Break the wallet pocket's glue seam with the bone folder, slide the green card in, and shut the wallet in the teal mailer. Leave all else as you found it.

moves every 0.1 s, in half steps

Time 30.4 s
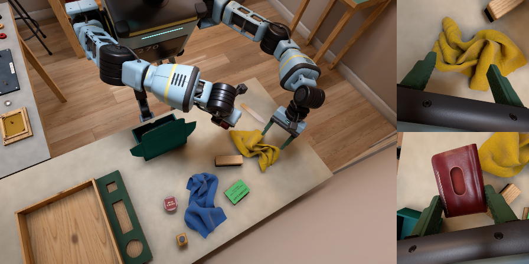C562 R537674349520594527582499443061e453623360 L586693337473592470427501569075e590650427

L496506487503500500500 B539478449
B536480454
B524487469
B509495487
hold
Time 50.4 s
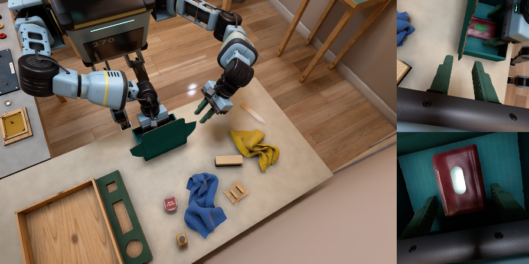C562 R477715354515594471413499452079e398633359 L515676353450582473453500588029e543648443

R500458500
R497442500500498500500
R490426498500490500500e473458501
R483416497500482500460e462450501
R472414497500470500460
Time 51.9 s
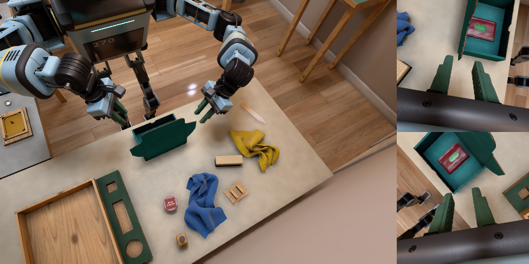C562 R454661341534594502505500400027e360622356 L515676353450582473453500588029e543648443

R505504411499442501500e544528491
R511514417499448501500e562526492
R512524429500454500500e564526497
R513530451499466499500
R513532468497478500500
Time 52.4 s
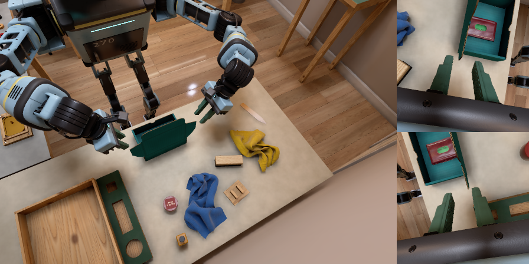C562 R457667323531594516545501411027e375629354 L516676353450583474453500588029e543648443

R510528485497488500500
R507522496
R504510501
hold
R500500500
hold
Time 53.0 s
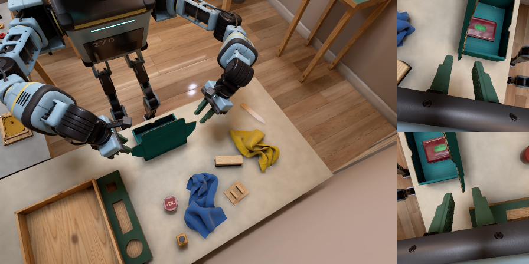C562 R459670322531594516548500412027e378632354 L515676353450582473453500588029e543648443

R500502500
R503506503 L497506497
R506514506 L494512494
R510524507 L490522490
R513534507 L486530486
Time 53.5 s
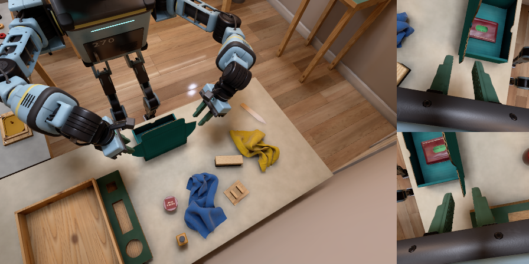C562 R460674323531594516548500412027e378633353 L514680352450582474453500588029e542649442

R514540509 L482536487
R514540509499500501500 L480536488
R511532506 L483526491500502500500
R507520504500500500500 L489518494
R503510503 L496508496
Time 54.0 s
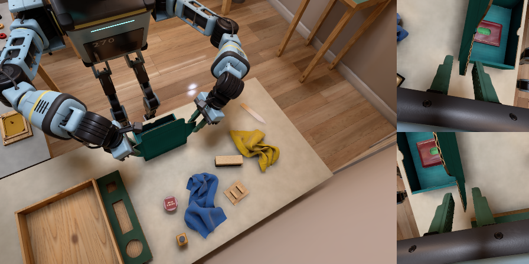C562 R463682325530594516548500412027e379638353 L510687349450582474454500589029e541653440

hold
hold
R499500499500500500472 L501500501500500500470
hold
hold
hold
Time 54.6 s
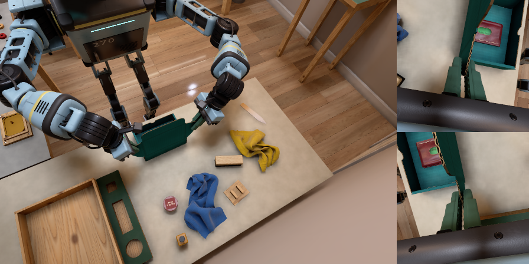C562 R463682325530594516548500412001e379638353 L510687349450582474454500589002e541654440

hold
hold
hold
hold
R501500501500508500500e493490501 L499500501500492500500
R500500503500518500500 L497500503500482500500
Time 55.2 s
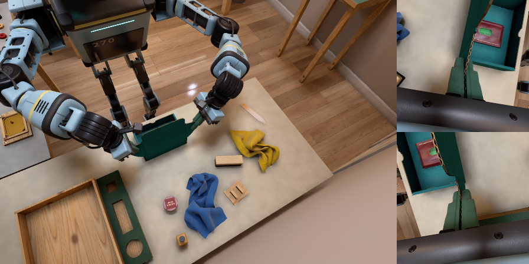C562 R463682325531594515544500410001e379637353 L510687349451582472450501587001e541654441

R498500507500530500500 L494500506500468500500e524492533
R498500510499542499500 L491500508501458499500
R500500511499548499500 L490500510501452499500
R500498511500550500500 L489502508500448500500
R501498513500552500500 L489502505501448501500
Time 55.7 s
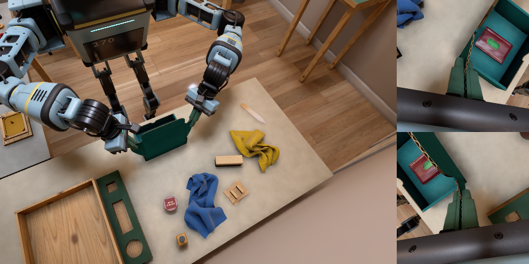C562 R462682327534594502504500400001e371634352 L508687352466582454419500559001e548652450

R503498511500554500500e489472505 L489500505503448500500
R504498510500552500500e496472507 L486500505501448499500
R504498510500552500500e501474507 L486500503501446499500
R505500511500552500500e510476507 L486502503501446499500
R508498511499552499500e514474509 L486500500501448499500
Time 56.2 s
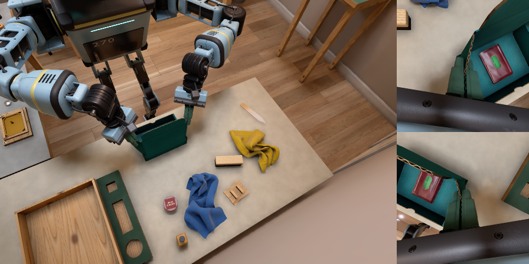C562 R463682330530594485456500410001e370627354 L504687353492582443401500514001e548647451

R508500511499552499500e517478509 L486502500501448499500
R510498510500552500500e524478510 L484500498500448500500
R511500509500552500500e532474513 L485500496500448500500
R511500509499550499500 L485498496501450499500
R508500509499542499500 L486500497500458500500
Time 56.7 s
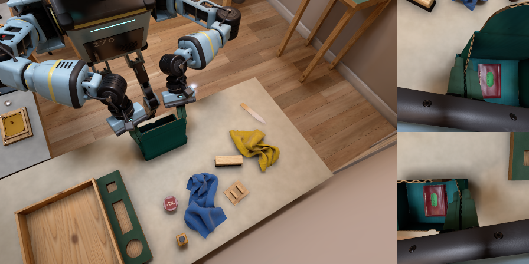C562 R464682332520594472420499441001e377621357 L501687353519582446406500466001e542644442

R507500507497532497500 L487500498499468499500
R503502511490518493500 L490502501492482494500e487496484
R497506517482508490500 L490506507482494490500
R491510523473502484500e479480504 L488510514473500484500
R491512525466498483500 L488514517468500481500
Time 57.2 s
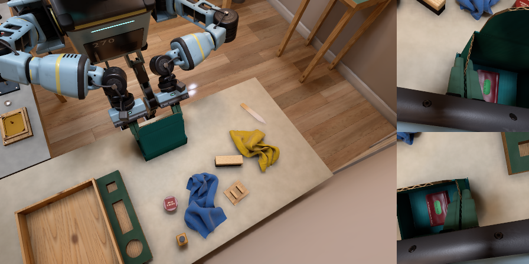C562 R463684336524586455412499452001e376618358 L499688355532570437411500455001e540644439

R490516527464498480500 L488518517464502480500
R488522528464498480500 L488522517465502478500
R490522527464498480500 L490520515464500477500
R490524524464498480500 L491522514464500477500
R493524521465498481500e524526493 L491522511465500478500e489536489
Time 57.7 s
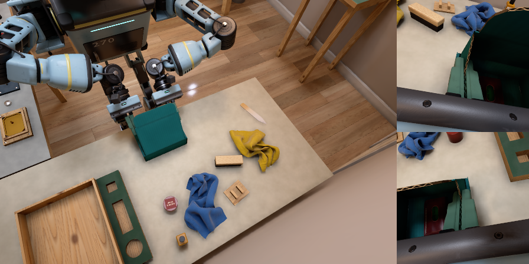C562 R460690343538560429412499452001e375619357 L496694360542538418411500455001e540653440

R494524520469498483500e530530493 L493522510469500480500e487534487
R496518515475498486500e526528495 L494518506476500484500e489528489
R500512511485498490517 L496512504483500488500
R501506507493498496500 L497506500493500493500
hold
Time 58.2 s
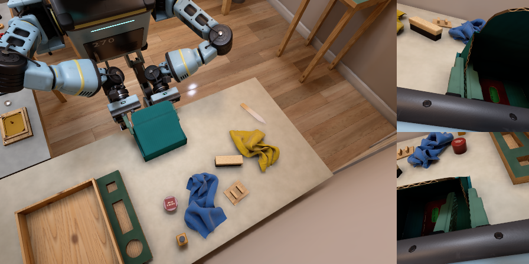C562 R459693346543544421413499452017e381625356 L495697362544520413411500455001e538660438

hold
hold
hold
R496496507
R490490515
R484484527
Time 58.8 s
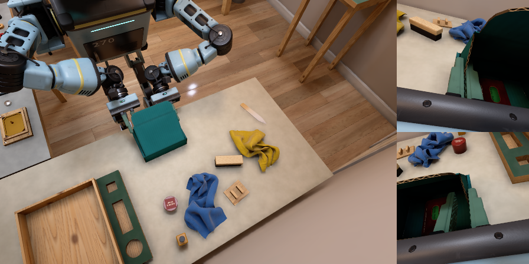C562 R458692347543544421413498451017e380624356 L495697362544521413411501455001e538660438

R478480532500498500500e496482507
R469482522501492507500
R459488504501486516500
R451490487501476527500e405484497
R451490475501468535522e380500497
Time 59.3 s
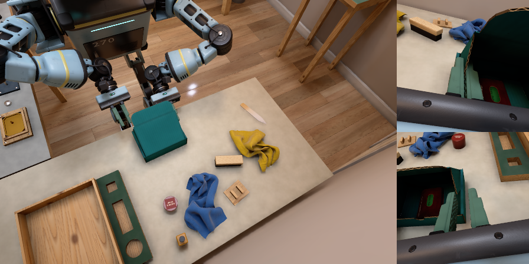C562 R449688351546549426419489442017e368619357 L495697362544520413411501455001e538660437

R462480478501462538500e381504504
R479474490502460540500e409504510
R493466496502460540500e435504510
R497466497502460540500e456502509
R499464496501460541500e474496508
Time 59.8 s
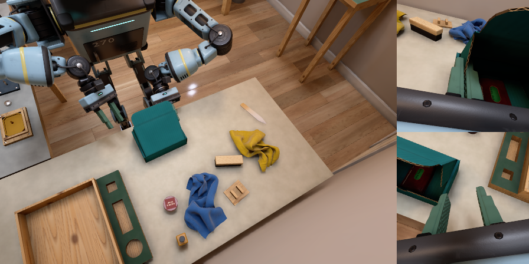C562 R443681348548569446453468418039e345620359 L495697362544520413411501455001e538660437

R500464497501460541500e493490507
R513466499501460541500
R528468498501460541500
R547470496501460541500
R558474499501462541500
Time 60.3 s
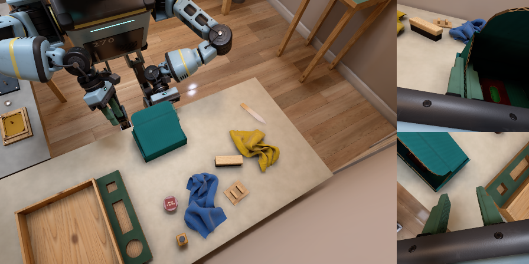C562 R448672347536585463500460408039e352613360 L495697362545520413411501455001e538660437

R571480509502464537500
R579488521502466534500
R583498534501470530500e617490517
R584508544500474525500e616494524
R570518538500482520500e594504523
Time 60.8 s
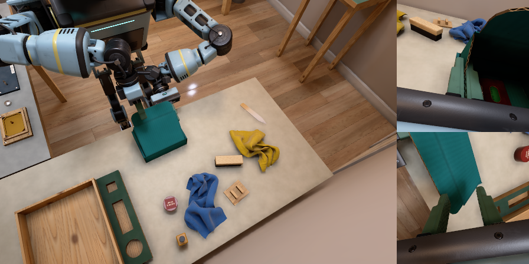C562 R469669353518595473538468413039e383610363 L495697362545520413411501455001e538660437

R548524526501488513500
R522532514500494506500
R507534510
R501542507
R500544506
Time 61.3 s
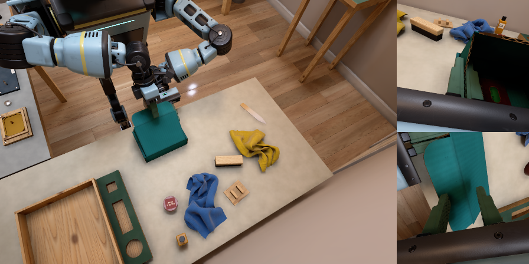C562 R476677358513596474545471416039e392613365 L495697362545520413411501454001e538660437

R499542501500500500500
R501540496503500500500e509516494
R506536489510500504500
R507532485517500509500
R509528483524500513500 L500500500
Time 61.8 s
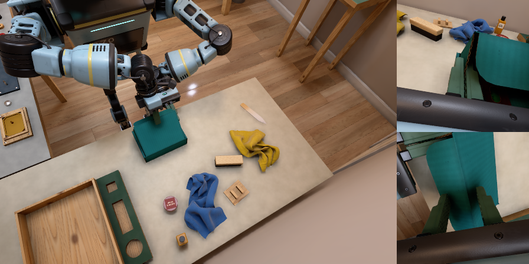C562 R476687357510598481547479414039e395619363 L495697362545520413411501455001e538660437

R506520486527500513500
R504514490522500512500
R502512493517500509500 L499498501500500500512
hold
hold
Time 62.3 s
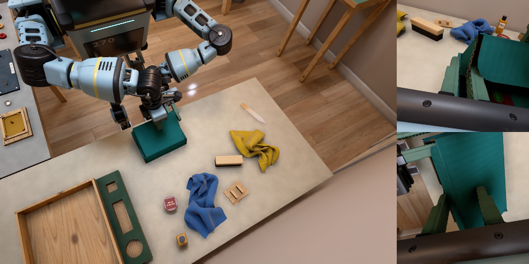C562 R477689354501600498548498412040e400626363 L495697362545520413411502454013e538660437

L499498499
R500506500
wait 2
L496498507
L488498517
L480496531
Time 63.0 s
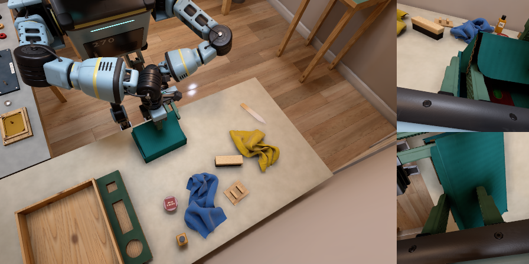C562 R477689355501600498548498412040e400626362 L494697364545520413411502454013e538660438

L475496544e497504497
L481498544501502501500e501500501
L492500538503504503500e511496511
L519498531511510509500
L542494523520516514500
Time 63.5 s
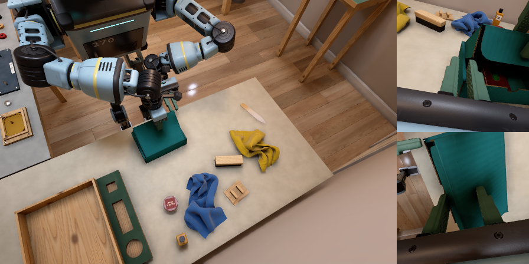C562 R477689355501600498548498412040e400626363 L493696374539527412408500460013e541659441

L556494506528522520500
L558498485534528523500e561434608
L551502461538530527500e540434587
L543504447538530527500e519440554
L532502447532528524500e501436518
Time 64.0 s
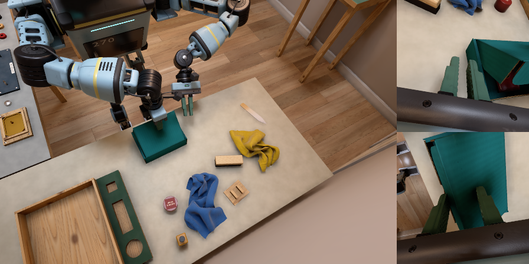C562 R478690355501600498548498412040e400626362 L507696367508560420402488482013e554644464

Re499502499 L526504455527524522500e492440500
L520502461525522520500
L519502462524520519500
L513504465521516516500e485482473
L510502468520516514500e490510473
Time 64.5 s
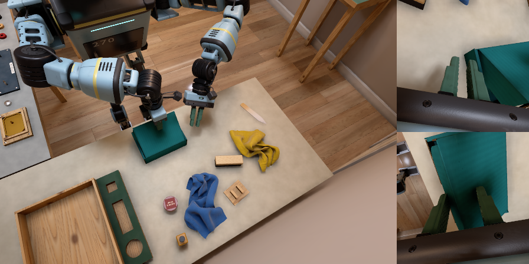C562 R478690355501600498548498412040e400627362 L512697356484574435403475495013e551632460

L508504468521518516487e492528469
Re500498500 L496504456524520519500e484546449
L485508447527524522500e470560426
L471510444527526522500
L463512444525522520500
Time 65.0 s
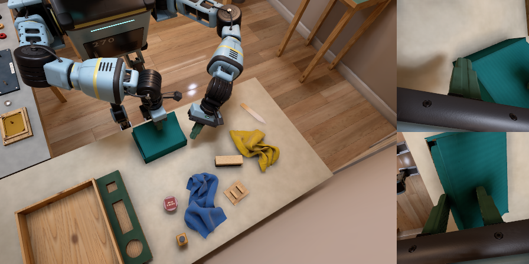C562 R478690355501600498548498412040e400627362 L509698343459581459409458506000e544644444

L453514446521518516500
L443522453514512512500
L437526458510508507500
L440528467507504504500
L449526477503502503500
